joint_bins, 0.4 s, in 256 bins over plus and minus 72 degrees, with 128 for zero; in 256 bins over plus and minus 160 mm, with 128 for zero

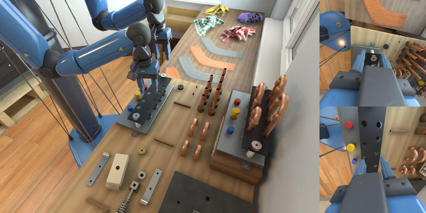R joints -28 11 101 -2 -108 -76, 462 -19 129, 7 0 -100, 97 23 7, 44. L joints -6 -2 120 -1 -110 97, 434 182 151, 15 1 -99, 99 2 15, 44. Torso joints 793. Base. Camera 736 -473 628, -30 59 -75, 91 42 -3

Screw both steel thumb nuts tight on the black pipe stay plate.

139 124 133 129 125 62 120 120 137 114 128 126 192 119 128 128 128 128
